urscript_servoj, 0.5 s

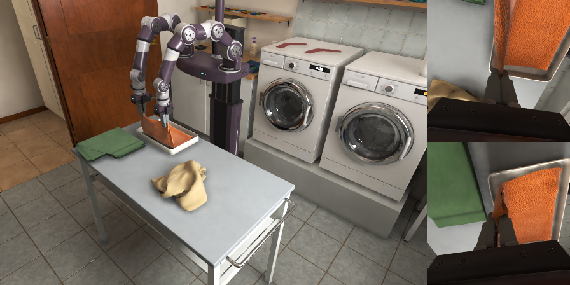R joints -11 47 29 79 0 25 -80, 477 -108 970, 0 0 -100, -100 -1 0, 11. L joints -13 46 31 78 0 26 105, 473 91 971, -1 1 -100, -100 -1 1, 5. Torso joints 890. Base. Camera 1323 1196 1727, -63 -56 -54, -67 74 2
servoj([-0.1923, 0.8191, 0.5133, 1.3796, 0.0006, 0.4309, -1.3912]) # right
rq_move(225) # right
servoj([-0.2348, 0.8088, 0.5364, 1.3532, -0.0073, 0.4523, 1.8264]) # left
rq_move(241) # left
set_torso([0.890])
set_base([0.000, 0.000, 0.0000])

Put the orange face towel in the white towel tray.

servoj([-0.1859, 0.9582, 0.4911, 1.2502, -0.0246, 0.3894, -1.3749]) # right
rq_move(235) # right
servoj([-0.2226, 0.9447, 0.5164, 1.2295, -0.0312, 0.4010, 1.8354]) # left
rq_move(255) # left
